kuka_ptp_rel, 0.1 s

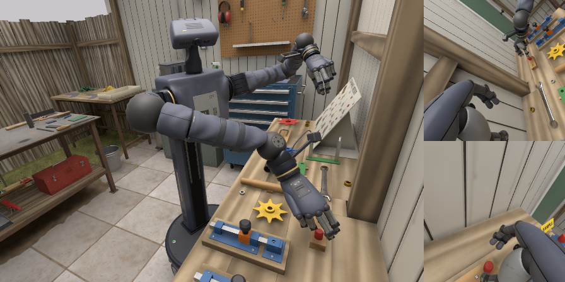R joints 105 26 -120 87 60 -51 116, 685 -96 81, 19 36 -91, 88 -48 -1, 49, tips 15 14 124, 24 79 125, 6 79 125, -10 40 66, -22 39 59. L joints 111 82 -76 124 96 -65 -3, 462 280 302, 38 5 -92, -66 72 -23, 47, tips 15 -16 124, 24 -78 126, 7 -78 125, -10 -40 66, -21 -39 59. Torso joints 641. Base. Camera 850 -530 508, -73 54 -42, 62 78 -8

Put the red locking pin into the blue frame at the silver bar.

R: PTP_REL {A1 -0.33, A2 -0.02, A3 -0.03, A4 0.11, A5 -0.50, A6 0.02, A7 0.42}
R: GRIP(42.2)
R: SET_thumb({thumb_x -0.2, thumb_y 4.9, thumb_z 0.0})
R: SET_index({index_x -0.8, index_y -5.7, index_z -0.7})
R: SET_middle({middle_x -0.1, middle_y -5.8, middle_z 0.0})
L: GRIP(47.7)
